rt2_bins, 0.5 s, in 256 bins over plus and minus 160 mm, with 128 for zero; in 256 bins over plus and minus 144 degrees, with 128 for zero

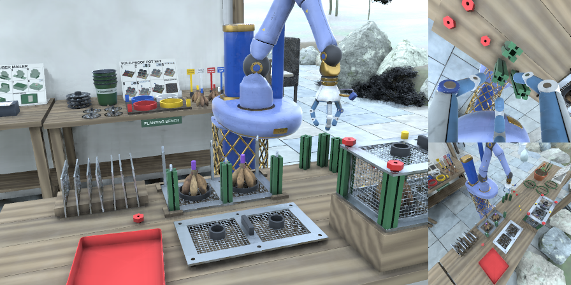R 329 175 171, -1 0 -100, 12 -99 0, 56, tips 0 -36 147, 31 18 147, -31 18 147. Base. Camera 1543 -587 584, -91 24 -33, 27 96 -3

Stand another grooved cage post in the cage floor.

0 127 126 91 128 128 130 155 128 128 128 128 128 128 128 128 128 128 128 128
